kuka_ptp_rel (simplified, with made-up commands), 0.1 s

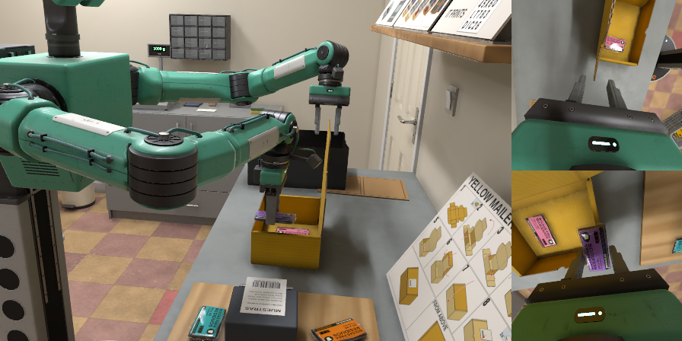R joints 87 27 -89 99 87 -90 74, 573 -67 127, 0 0 -100, -3 -100 0, 48. L joints 83 38 -62 79 94 -100 -48, 687 224 265, 0 -31 -95, -100 -1 1, 41. Torso joints 661. Base. Camera 672 -1046 565, -13 94 -32, 99 15 2

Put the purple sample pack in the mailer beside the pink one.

R: PTP_REL {A1 -0.63, A2 -2.53, A3 -0.17, A4 -2.64, A5 -0.77, A6 0.51, A7 -0.96}
R: GRIP(38.8)
